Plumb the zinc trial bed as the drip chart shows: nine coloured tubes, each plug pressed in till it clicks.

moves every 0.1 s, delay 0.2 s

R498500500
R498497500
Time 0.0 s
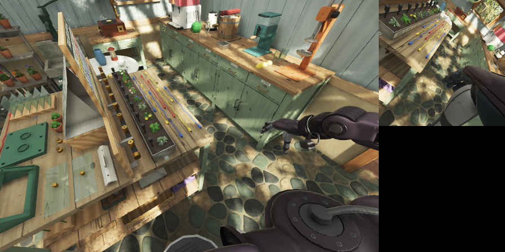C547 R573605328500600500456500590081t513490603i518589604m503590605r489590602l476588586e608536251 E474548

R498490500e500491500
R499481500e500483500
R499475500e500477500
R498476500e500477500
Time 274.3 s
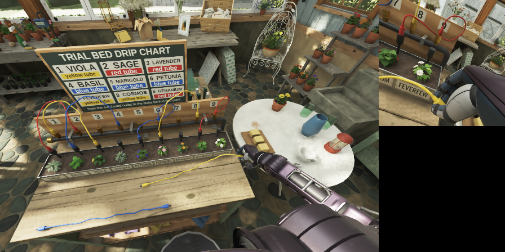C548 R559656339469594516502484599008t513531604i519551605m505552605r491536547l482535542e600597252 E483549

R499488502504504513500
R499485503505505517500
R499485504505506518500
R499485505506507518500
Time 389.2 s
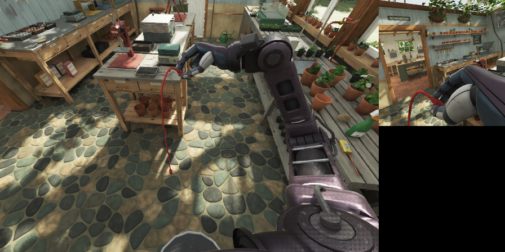C548 R495548337420555476454470584009t512528604i519549605m505550605r491536547l482535542e578583306 E483549

B504499498
B504499498
B505499498
B505499498
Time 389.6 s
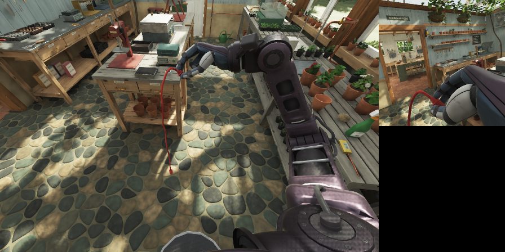C548 R495548337420555476454470584009t512528604i519549605m505550605r491536547l482535542e578583306 E483549

B505499498
B505499497
B506499497
B506499498
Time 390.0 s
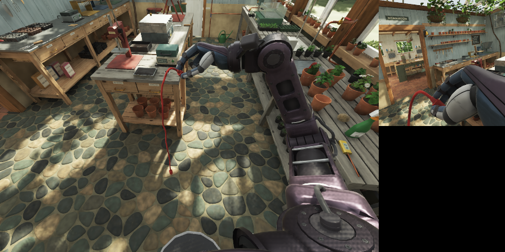C548 R495548337420555476454470584009t512528604i519549605m505550605r491536547l482535542e578583305 E483549

B505499498
B505499498
B505499497
B505500497
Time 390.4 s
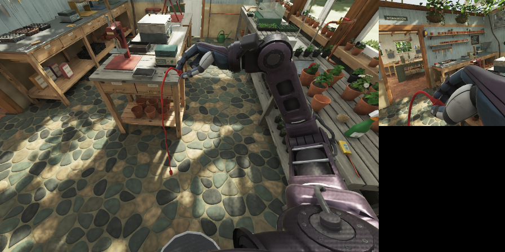C548 R495548337420555476454470584008t512528604i519549605m505550605r491536547l482535542e578583305 E483549

B505500498
B505499499
B504499498
B503499498
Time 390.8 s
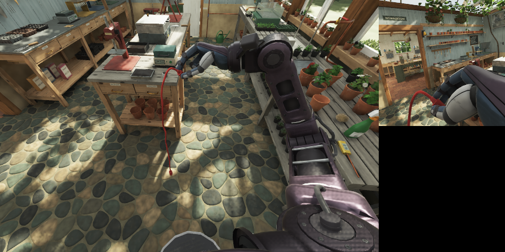C548 R495548337420555476454470584008t512528604i519549605m505550605r491536547l482535542e578583305 E483549

B503500498
B503500499
hold
B501499500
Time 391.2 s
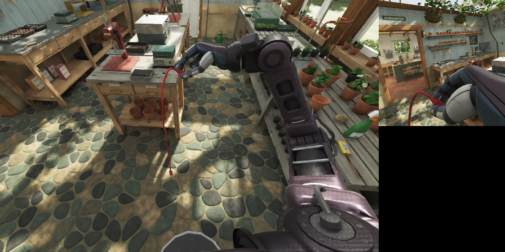C548 R495548337420555476454470584008t512528604i519549605m505550605r491536547l482535542e578583305 E483549

hold
hold
B502503499
B505508497
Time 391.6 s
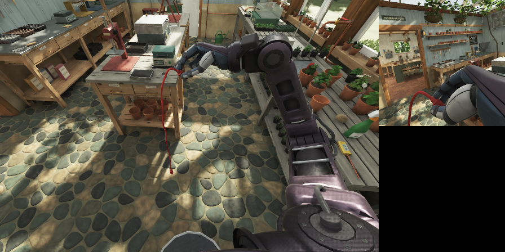C548 R495548337420555476454470584008t512528604i519549605m505550605r491536547l482535542e578583305 E483549

B508514494
B510520492
B514526491
B517532489
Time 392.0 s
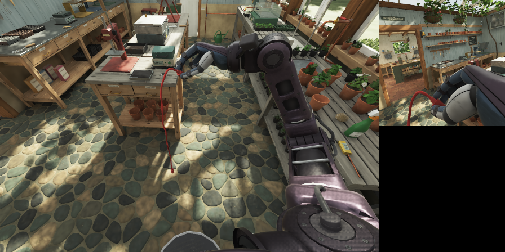C548 R495548337420555476454470584008t512528604i519549605m505550605r491536547l482535542e577583306 E483549

B520537487
B523542485
B526546483
B528551481
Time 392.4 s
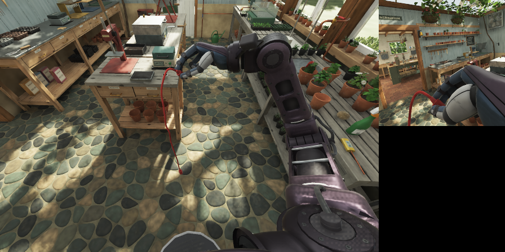C548 R495548337420555476454470584008t512528604i519549605m505550605r491536547l482535542e577583306 E483549

B530554480
B532558478
B534561477
B534563477
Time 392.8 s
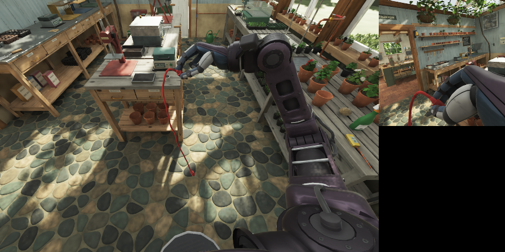C548 R495548337420555476454470584008t512528604i519549605m505550605r491536547l482535542e577583306 E483549

B536565476
B536564476
B537565476
B537566476
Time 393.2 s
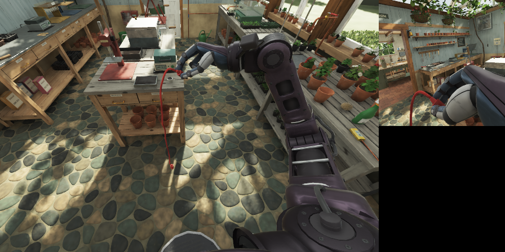C548 R495548337420555476454470584008t512528604i519549605m505550605r491536547l482535542e578583306 E483549

B536565476
B535564476
B535563477
B533560478
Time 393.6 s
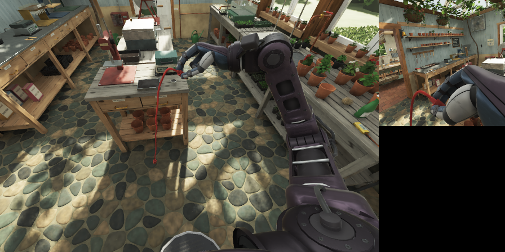C548 R495548337420555476454470584008t512528604i519549605m505550605r491536547l482535542e578583305 E483549

B532557479
B530554480
B528550482
B525546483
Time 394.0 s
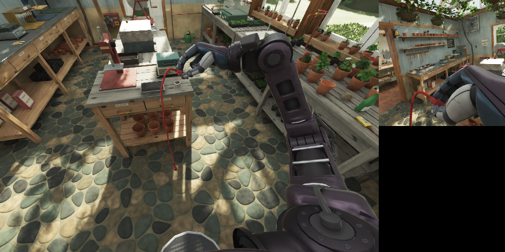C548 R495548337420555476454470584008t512528604i519549605m505550605r491536547l482535542e579583305 E483549

B522541485
B519536487
B517531489
B514525491
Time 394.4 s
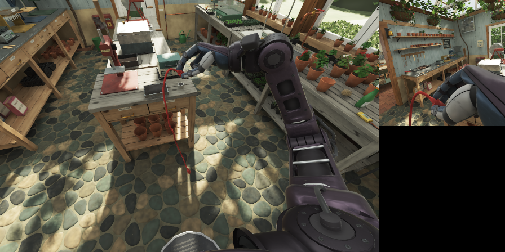C548 R496548337420555476454470584008t512528604i519549605m505550605r491536547l482535542e579583305 E483549

Rt500510497i500496499 B511520493
B507513495
B503507497
B500504498
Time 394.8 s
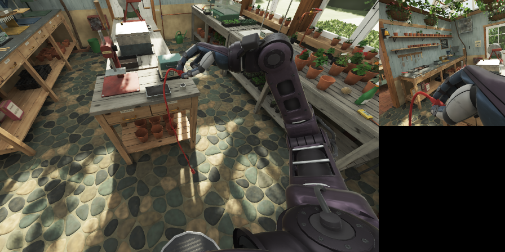C548 R495548337420555476454470584008t512528604i519549605m505550605r491536547l482535542e578583305 E483549

B499505498
B497510497
B495517496
B493524494
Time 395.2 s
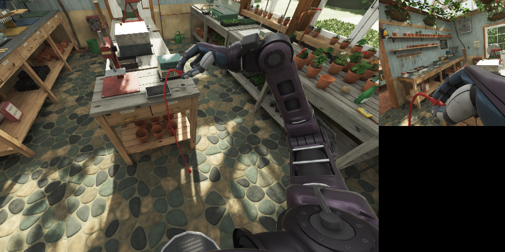C548 R495548337420555476454470584008t512528604i520548605m505550605r491536547l482535542e578583305 E483549

B492529491
B491535489
B490540488
B488544487
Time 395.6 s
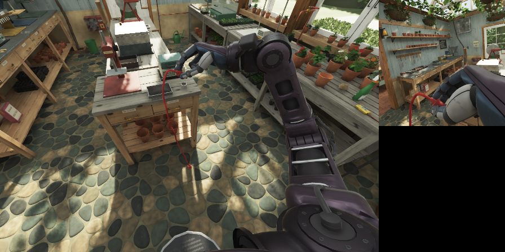C548 R495548337420555476454470584008t512529604i520548605m505550605r491536547l482535542e577583305 E483549

Rt502510497 B487550486
B486554485
B485558483
B483561482
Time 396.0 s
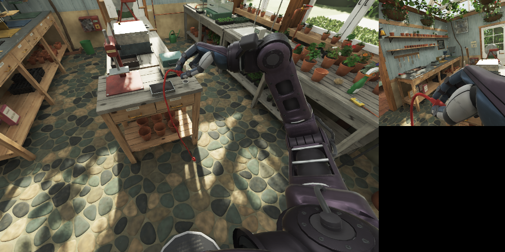C548 R495548337420555476454470584008t512529604i520548605m505550605r491536547l482535542e575583303 E483549

B483565481
B482568480
B482570480
B481572479
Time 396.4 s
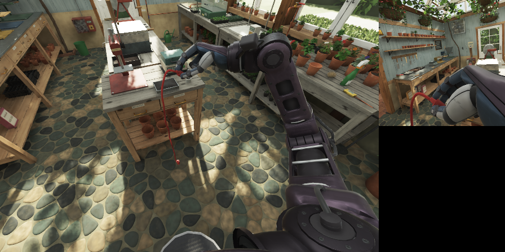C548 R495548337420555476454470584008t512529604i520548605m505550605r491536547l482535542e577583305 E483549

B481573479
B481573479
B481574478
B481574478
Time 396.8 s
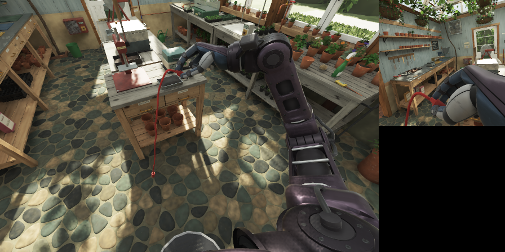C548 R495548337420555476454470584008t512529604i520548605m505550605r491536547l482535542e578583306 E483549

B481574479
B481572479
B482570479
B483568480
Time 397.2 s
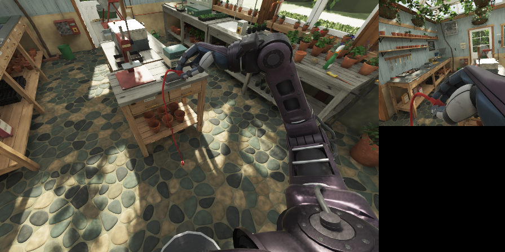C548 R495548337420555476454470584008t512529604i520548605m505550605r491536547l482535542e578583306 E483549

B483565481
B483563482
B484559483
B486556484
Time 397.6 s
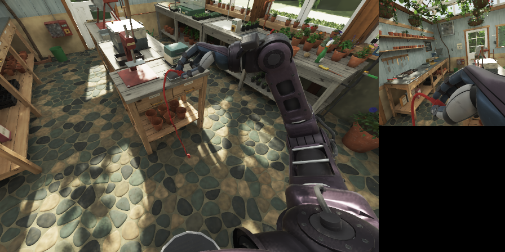C548 R495548337420555476454470584008t512529604i520548605m505550605r491536547l482535542e578583305 E483549

B487551485
B488546487
B489541488
B490536489
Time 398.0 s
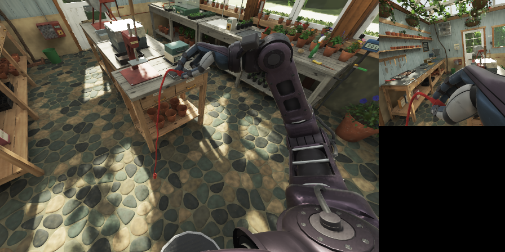C548 R495548337420555476454470584008t512529604i520548605m505550605r491536547l482535542e579583306 E483549

B491531491
B493525493
B495519495
B497513496
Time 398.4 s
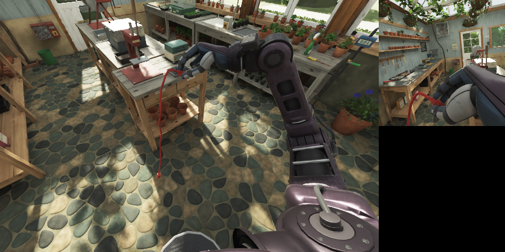C548 R495548337420555476454470584008t512529604i520548605m505550605r491536547l482535542e578583306 E483549

B498507498
B498503499
B493503497
B486506493
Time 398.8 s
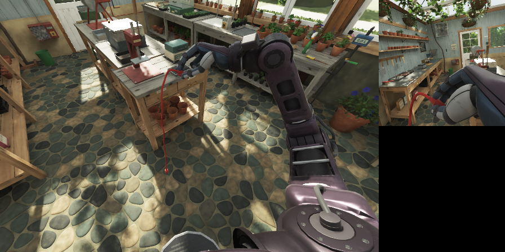C548 R495548337420555476454470584008t512529604i520548605m505550605r491536547l482535542e579583306 E483549

B478509490
B471513487
B465517484
B459520481
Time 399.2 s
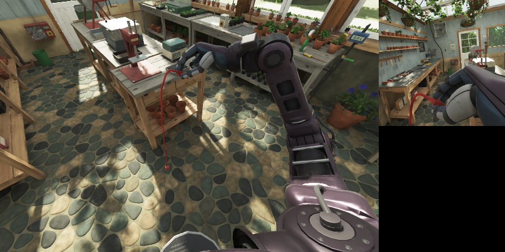C549 R495548336420555476454470584008t512529604i520548605m505550605r491536547l482535542e578583304 E483549

Rt503510497 B453522479
B448525477
B443527474
Rt500510497i499495499m499493498 B439529472
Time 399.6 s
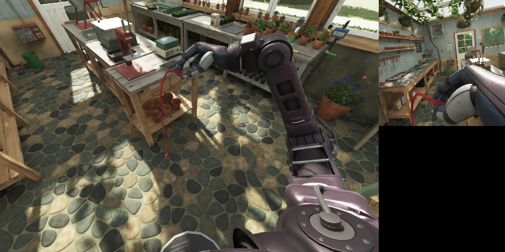C548 R495548337420555476454470584008t512529604i520548605m505550605r491536547l482535542e578583301 E483549

Rt499502499m500498500 B437530471
Rt499503499i499496499m500498500 B435532471
Rt498497503i500497501m501499502r501498508l501498508 B517493508
Ri501497501
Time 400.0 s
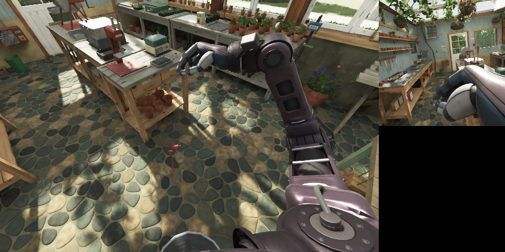C548 R495548337420555476454470584000t514537602i520545605m505544603r491536547l482535542e578583305 E483549

Rt499500502m500498501
Rt500501500i500497499m500499500
Rt501507497i499496498m499496498l500500499
Rt501510496i498495498m499495498r500500498l500500498
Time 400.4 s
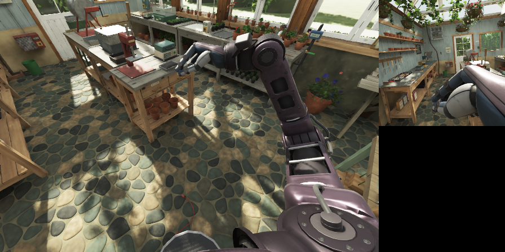C547 R493548344420556477454469583000t513534605i520543606m506543605r492534555l482533550e574585319 E483549

Rt501513495i498494498m499493497
Rr500500498l501500498
Rr499500498l501500498
Rr499500498
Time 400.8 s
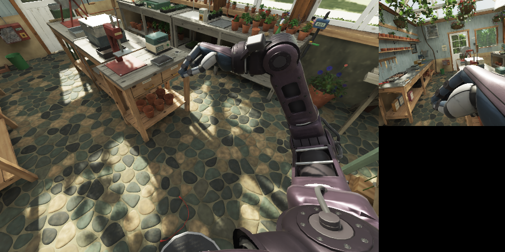C549 R495547333419554476455469584000t513537604i520542605m505541605r492534554l482533549e576582301 E483549

R502506518t501510496r500500498l500500498 B501498500
R511500501i498495498m500496498r500500498l500500498
Rr500500498l500500498
Ri499496498r500500498l500500498
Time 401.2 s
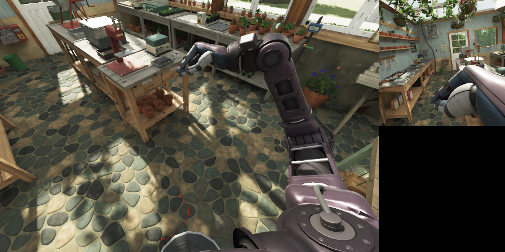C549 R496548337420555475454471584000t513537604i520541605m504540605r492534551l483533546e581583304 E483549

Rt501509496r500501498l500501499
Rt500508497i499498499m500497498r500501498l500501499
Rt500501499i500501500m500501500
Rt500502499m499500500r500501501l500501501
